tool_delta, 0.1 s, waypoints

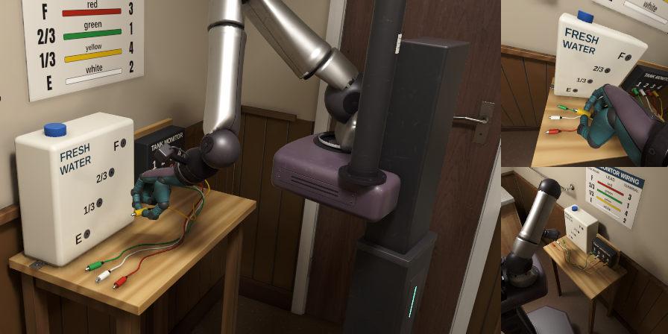R -189 482 948, -33 93 -16, -68 -12 72, 0, tips 18 37 105, 18 58 107, 6 44 65, -10 40 58, -21 40 53. Base. Camera 1420, 3 35 94, 100 -8 0

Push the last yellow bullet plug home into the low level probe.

R505521472485492518500t504525481i506476481m500501498r500500499l500501499 B500500500
